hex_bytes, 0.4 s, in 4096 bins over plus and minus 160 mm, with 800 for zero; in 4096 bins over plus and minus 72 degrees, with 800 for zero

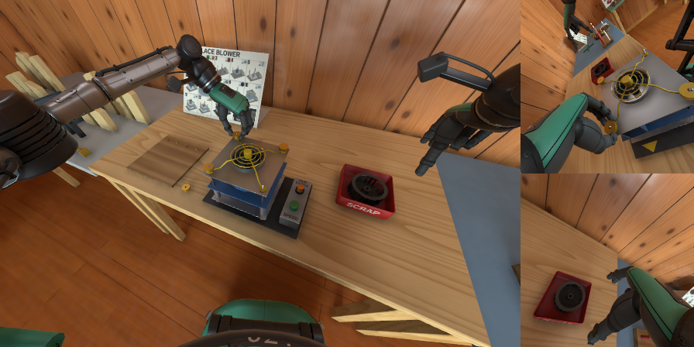R 348 253 271, 0 100 0, 63 0 78, 96, tips 15 -12 123, 23 106 124, 6 106 126, -10 40 66, -22 39 60. L -74 316 438, 1 100 2, -96 1 27, 19, tips 15 -28 125, 24 -63 126, 6 -61 125, -10 -43 56, -22 -42 51. Base. Head 4 41. Camera 480, -1 76 66, 100 1 0

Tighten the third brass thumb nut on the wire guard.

8008008008008008000008008008008008008008008008008008008008008008007F78057FF800800800D017FD88981B80C7B68107F87D980C800800800800800800800800800800800
